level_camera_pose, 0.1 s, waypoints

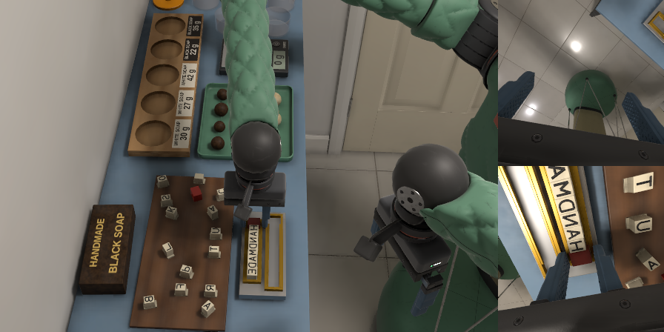R 18 997 727, 0 100 0, -100 0 3, 31. L 221 787 481, 0 100 0, -36 0 93, 110. Camera 1038, 1 76 66, 100 -1 0
R504749432500600500400500503031 L555697370500600500464500593110

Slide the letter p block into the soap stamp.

R504745432501600500400501503028
